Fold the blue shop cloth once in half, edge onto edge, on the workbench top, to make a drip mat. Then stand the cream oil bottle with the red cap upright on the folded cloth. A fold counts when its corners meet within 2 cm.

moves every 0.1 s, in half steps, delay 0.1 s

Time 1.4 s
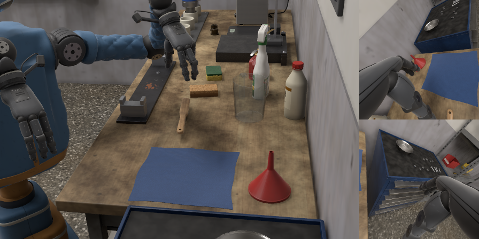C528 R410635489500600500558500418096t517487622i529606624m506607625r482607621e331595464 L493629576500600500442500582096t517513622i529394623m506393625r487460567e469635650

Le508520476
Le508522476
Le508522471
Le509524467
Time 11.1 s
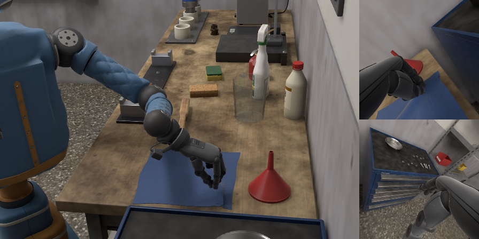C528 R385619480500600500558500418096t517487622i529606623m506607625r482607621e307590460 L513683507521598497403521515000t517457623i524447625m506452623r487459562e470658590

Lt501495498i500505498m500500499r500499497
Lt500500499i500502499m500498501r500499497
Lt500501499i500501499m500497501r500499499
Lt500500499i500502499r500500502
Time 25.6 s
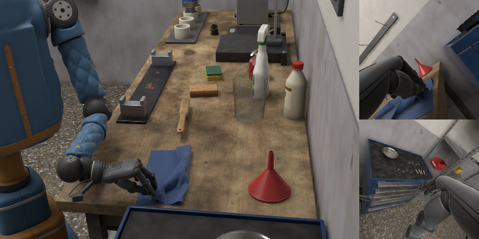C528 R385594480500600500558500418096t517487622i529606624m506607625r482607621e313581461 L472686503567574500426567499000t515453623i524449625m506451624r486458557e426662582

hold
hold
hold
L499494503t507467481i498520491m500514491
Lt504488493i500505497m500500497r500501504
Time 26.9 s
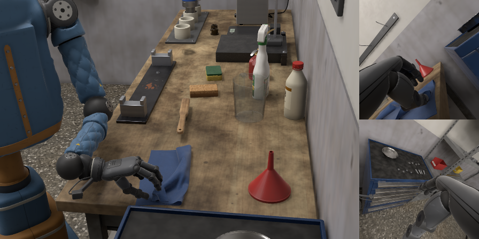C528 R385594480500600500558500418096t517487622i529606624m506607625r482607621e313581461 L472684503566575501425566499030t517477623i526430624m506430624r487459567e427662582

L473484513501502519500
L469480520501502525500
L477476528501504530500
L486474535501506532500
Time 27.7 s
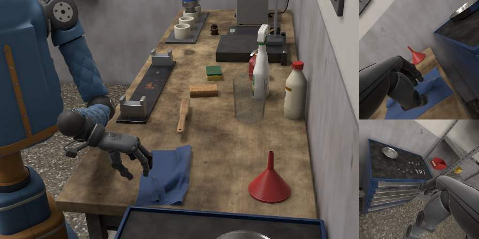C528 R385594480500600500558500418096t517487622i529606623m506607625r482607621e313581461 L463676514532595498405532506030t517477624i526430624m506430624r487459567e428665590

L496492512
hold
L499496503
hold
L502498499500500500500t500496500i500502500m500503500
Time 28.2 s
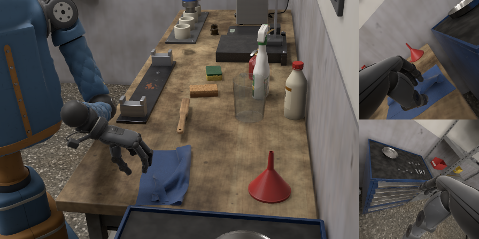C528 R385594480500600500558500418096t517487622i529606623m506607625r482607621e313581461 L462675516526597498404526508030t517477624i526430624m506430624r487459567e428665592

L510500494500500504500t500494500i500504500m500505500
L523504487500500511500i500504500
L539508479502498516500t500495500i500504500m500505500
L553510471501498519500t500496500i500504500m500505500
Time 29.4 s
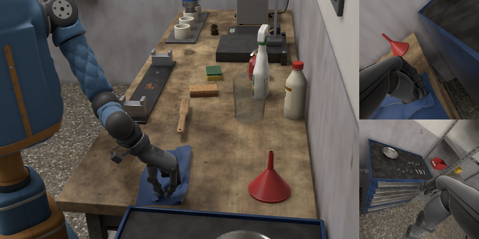C528 R385594480500600500558500418096t517487622i529606624m506607625r482607621e313581461 L481687504500600500400500506000t517462624i524445625m506446625r487459567e434658580

L496508501t500495500i499505500m500505500e510498503
L492500501t500495500i499506499m500505500e509498501
L485496501i500504499m500501499e502498499
L477496500t502481493i499511496m500509495r500500498
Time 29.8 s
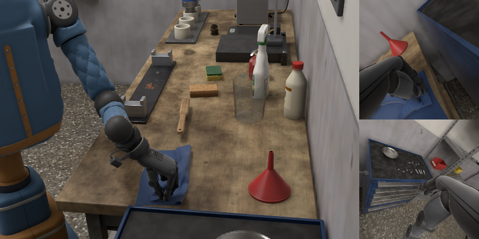C528 R385594480500600500558500418096t517487622i529606624m506607625r482607621e313581461 L480689504500600500400500506000t517460625i524448625m506451626r487459567e436658581

L470498501t505466483i498519492m500516490r500500497
L470498501t507456474i498524488m500521487
L470498501r500500497
L470498501t508459475r500500497
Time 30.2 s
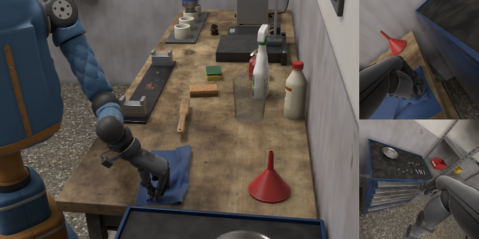C528 R385594480500600500558500418096t517487622i529606624m506607625r482607621e313581461 L474689504500600500400500506000t515456624i524450625m506453624r487459564e434659581

L470498501
L474496499r500500497
L483496500
Lr500500497
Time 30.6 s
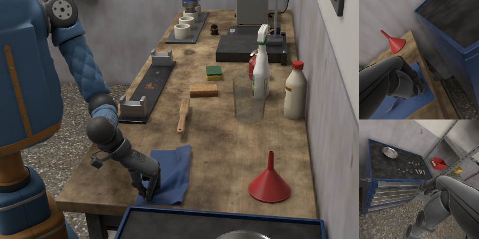C528 R385594480500600500558500418096t517487622i529606624m506607625r482607621e313581461 L469689503500600500400500506000t516456624i524450625m506454624r487459561e431660581

Lr500499497
hold
L499498503
L490498502r500499499
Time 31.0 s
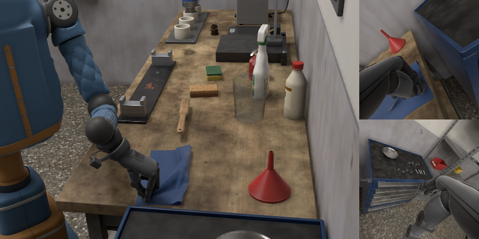C528 R385594480500600500558500418096t517487622i529606624m506607625r482607621e313581461 L468689503500600500400500506000t516456624i524450625m506454624r487458557e431660581

L481500501
L474498499r500499499
L470498501
L468498501
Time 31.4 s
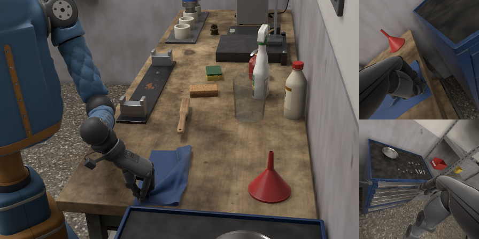C528 R385594480500600500558500418096t517487622i529606623m506607625r482607621e313581461 L464689503500600500400500506000t516456624i524450625m506454624r486457557e429661581

L470498501
L470496499
L470496499
L472498500
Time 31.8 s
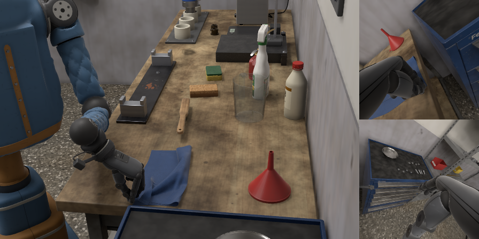C528 R385594480500600500558500418096t517487622i529606623m506607625r482607621e313581461 L457689503500600500400500506000t516456624i524450625m506454624r486457556e426662581

L475496503t501502500i500499500m500495501r500501502
L479482506r500502505
L484470515i500498500r500501505
L494466534t501504500i500496500m500493501r500501505e513504517
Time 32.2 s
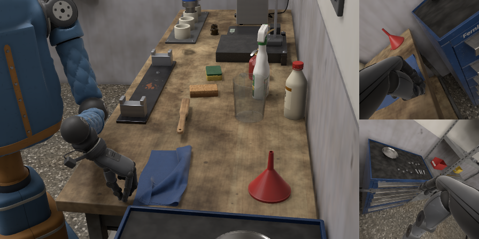C528 R385594480500600500558500418096t517487622i529606623m506607625r482607621e313581461 L453687503500600500400500506000t516458624i524448625m506450624r487459559e423663581

L504468554t501511500i501490500m500487501r500501505e520508535
L513470572t500515500i501486500m500485500r500501505
L518472581t500513500i501487500m500487500
L516476575e507512551
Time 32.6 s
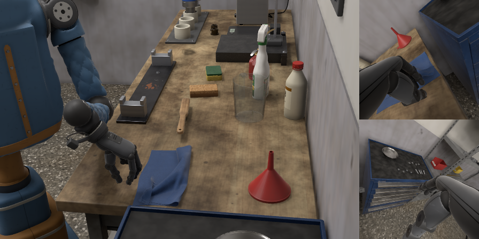C528 R385594480500600500558500418096t517487622i529606623m506607625r482607621e313581461 L454681516500600500400500506016t517469624i525437625m506437625r487460565e426665588

L514478563m500497500e487514537
L510484548e477514524
L506488532e482508514
L502492516e491504504
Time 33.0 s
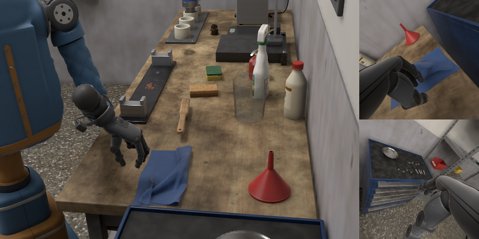C528 R385594480500600500558500418096t517487622i529606623m506607625r482607621e313581461 L457677528500600500400500506026t517474624i525431625m506432625r487460566e425668597

L500496506
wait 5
L498498501
hold
hold
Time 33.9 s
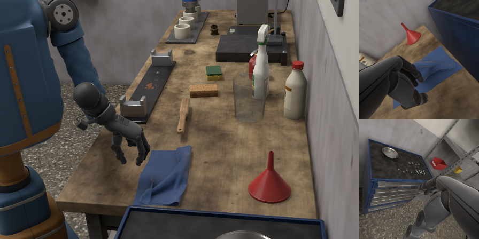C528 R385594480500600500558500418096t517487622i529606624m506607625r482607621e313581461 L457676529500600500400500506026t517474624i525431625m506432625r487460566e424668598

hold
L501496497497502499500
L504492494497504497500e518494502
L509488490495506493500e534488506
L512484487493508492500e545484511
L514484486492512490500e553480514
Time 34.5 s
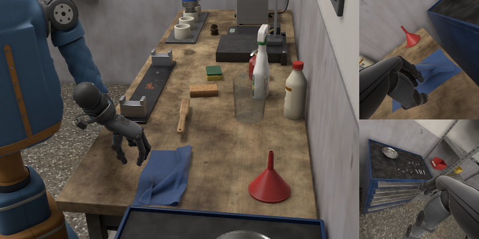C528 R385594480500600500558500418096t517487622i529606623m506607625r482607621e313581461 L458675528503600498400503509026t517474624i525431625m506432625r487460566e427667599

L516484485492514490500e561474519
L517484487492514490500e569468523
L517488494493514492500e575460527
L518494502496514495500e576452531
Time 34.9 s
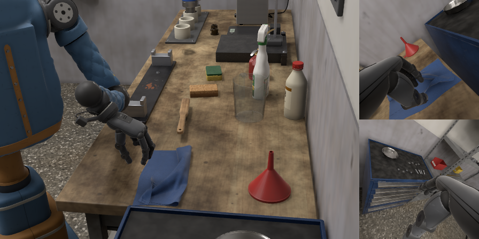C528 R385594480500600500558500418096t517487622i529606624m506607625r482607621e313581461 L462672524510599492402511518026t517474624i525431625m506432625r487460566e440662603

L521500509497512497500e574444536
L522504519499510498500e571438539
L525508531503506501500e568434542
L527512541504502505500e560430543
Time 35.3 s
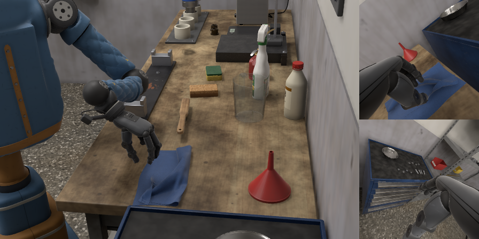C528 R385594480500600500558500418096t517487622i529606624m506607625r482607621e313581461 L467673526512599489405515527026t517474624i525431625m506432625r487460566e456650612

L528516551505498507500e550430547
L529516559507494508500e543430545
L529514564508490510500e536432544
L529510564508488510500e527438541
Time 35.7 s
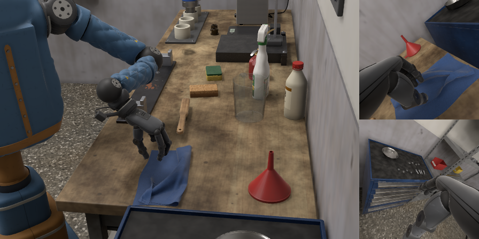C528 R386594480500600500558500418096t517487622i529606623m506607625r482607621e313581461 L473677536508599493404510526026t517474624i525431625m506432625r487460566e468635622

L526508561507486508500e519446538
L522506556505486507500e512454532
L514504548505488507500e508464527
L510502537504490505500e506472517
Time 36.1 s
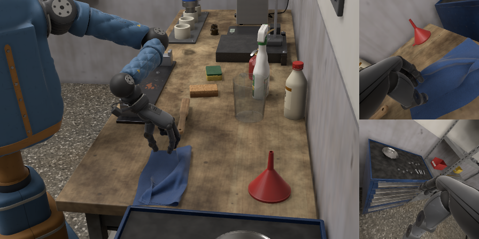C528 R386594480500600500558500418096t517487622i529606624m506607625r482607621e313581461 L479679550502600498401502516026t517474624i525431625m506432625r487460566e472622631

L507500523501494504500
L502498512
hold
hold
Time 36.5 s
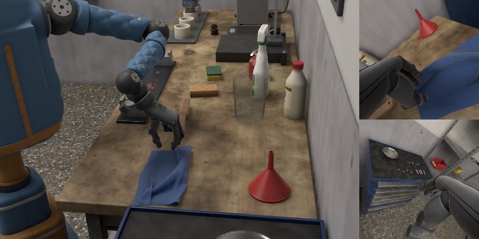C528 R386594480500600500558500418096t517487622i529606623m506607625r482607621e313581461 L481680555499600500401499511026t517474624i525431625m506432625r487460566e473617635

hold
hold
L497508499502500499500t500496500i500505500m500503500
L496520500t500494500i499507500m500505500
L496528501501498497500m500505500
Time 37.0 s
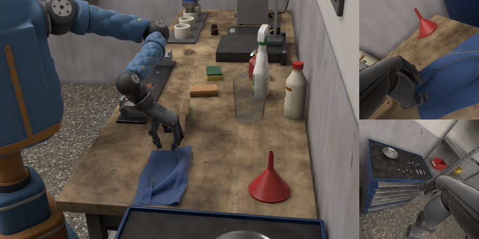C528 R386594480500600500558500418096t517487622i529606623m506607625r482607621e313581461 L481682555499600500401499512023t517473624i525434625m506433625r487460566e473618634

L498530501t500496499i500504499m500502499
L496526501500500500500t501490497i500506498m500505498r500500498
L498516501t500499500i500500499m500501500r500500501
L498508501m500501501r500500501
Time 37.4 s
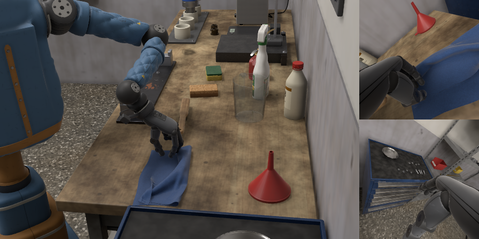C528 R386594480500600500558500418096t517487622i529606623m506607625r482607621e313581461 L481688555499600501401499511009t517465622i525441624m506439624r487460566e472621633

L496504501i500497501
hold
L494498500
L488498502
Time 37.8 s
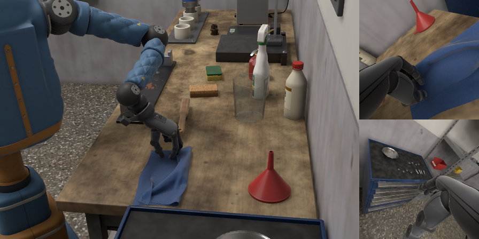C528 R386594480500600500558500418096t517487622i529606623m506607625r482607621e313581461 L481689556499600501401499511013t517467624i525438625m506438625r487460567e472622633

L482498505
L487496505
hold
hold
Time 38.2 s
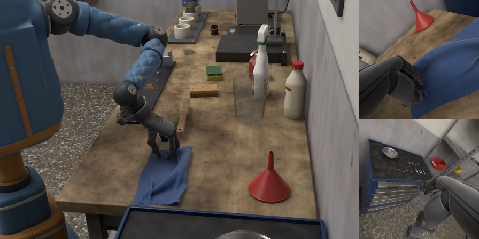C528 R386594480500600500558500418096t517487622i529606624m506607625r482607621e313581461 L478689556500600501401500511013t517468624i525438625m506438625r487460567e472622633

L498498501
hold
L498498501499500503500
L498500501498500505500
L496498501500500504500
L494498500
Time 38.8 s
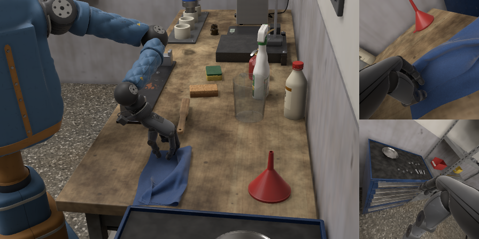C528 R386594480500600500558500418096t517487622i529606624m506607625r482607621e313581461 L478690556498600500401498511013t517468624i525438625m506438625r487460567e472622634

L488498502
L486498503
L491498504
L494498502
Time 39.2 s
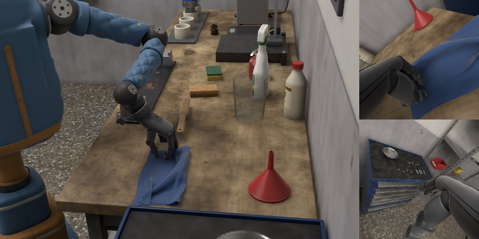C528 R386594480500600500558500418096t517487622i529606624m506607625r482607621e313581461 L477690556497600500401497511013t517468624i525438625m506438625r487460567e472622634

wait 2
L498496501i500501500
L496494501
L494494502
L493496503
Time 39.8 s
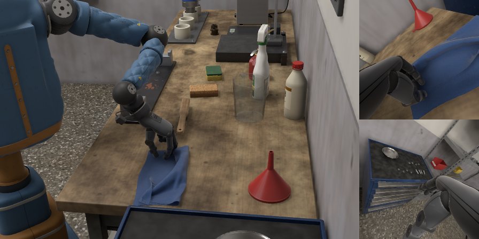C528 R386594480500600500558500418096t517487622i529606623m506607625r482607621e313581461 L476690557497600500401497511013t517468624i525439625m506438625r487460567e472622634

L493498503
Li500499500
hold
hold
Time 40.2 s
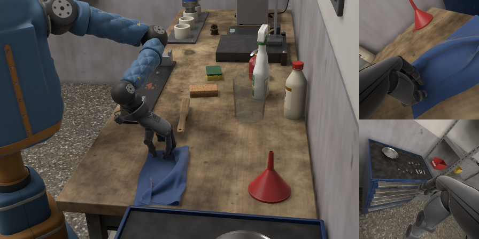C528 R386594480500600500558500418096t517487622i529606624m506607625r482607621e313581461 L475689557497600500401497511013t517468624i525438625m506438625r487460567e471622634

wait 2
L494498502
L490498502
hold
L496496501
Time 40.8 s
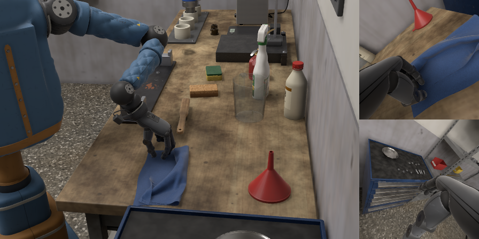C528 R386594480500600500558500418096t517487622i529606624m506607625r482607621e313581461 L474690557497600500401497511013t517468624i525438625m506438625r487460567e471622634

hold
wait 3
L494498502
L491498504
hold
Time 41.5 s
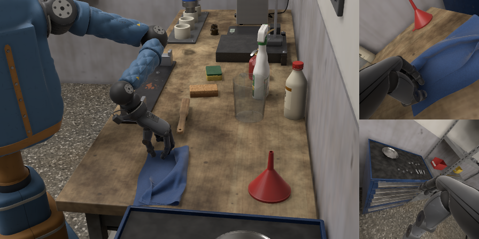C528 R386594480500600500558500418096t517487622i529606624m506607625r482607621e313581461 L474690557497600500401497511013t517468624i525438625m506438625r487460567e471622634

hold
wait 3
L494498500
L490498502
hold
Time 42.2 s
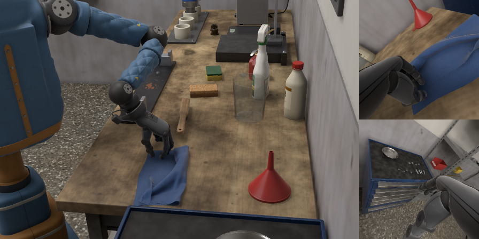C528 R386594480500600500558500418096t517487622i529606623m506607625r482607621e313581461 L473690557497600500401497511013t517468624i525438625m506438625r487460567e471623634

hold
hold
L501486502t500506500i500495500m500495500
L504476500t500511500i501489500m500489500
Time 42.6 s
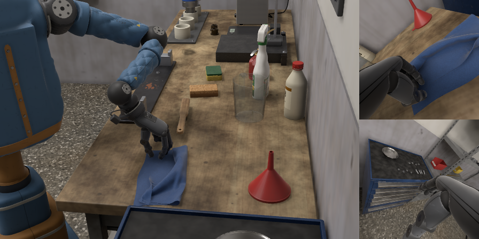C528 R386594480500600500558500418096t517487622i529606623m506607625r482607621e313581461 L472690558497600500401497511013t517468624i525438625m506438625r487460567e471623634

L514468497
L526468494499500498500t500507500
L540476493500498496500i500498500
L548488490500496496500
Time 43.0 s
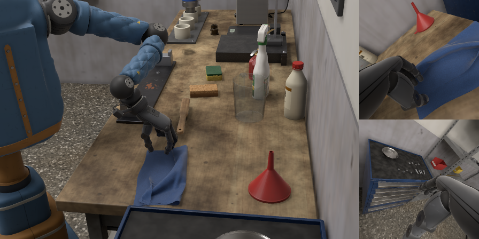C528 R386594480500600500558500418096t517487622i529606623m506607625r482607621e313581461 L476684557497600500401497511034t517478624i526428625m506428625r487460567e472620635

L542498492
L532504494499498498500
L520510497e503500490
L508516499499498498500
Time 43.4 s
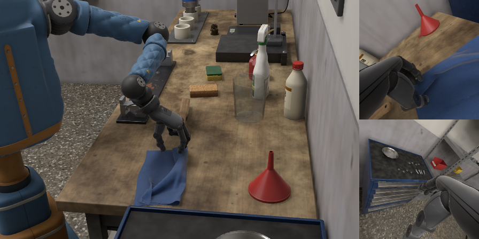C528 R386594480500600500558500418096t517487622i529606623m506607625r482607621e313581461 L486684555499600500400499509035t517479624i526427625m506428625r487460567e473619634

L501520502
L498518501
L496510501
hold
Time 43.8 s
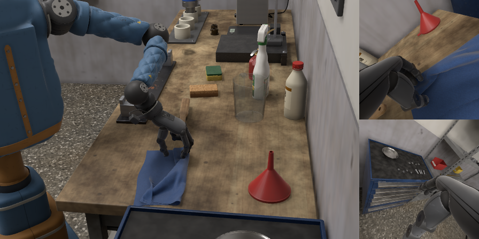C528 R386594480500600500558500418096t517487622i529606623m506607625r482607621e313581461 L487688555500600500400500508035t517479624i526427625m506428625r487460567e473620633

hold
hold
L498500501
L498504501
L498508501
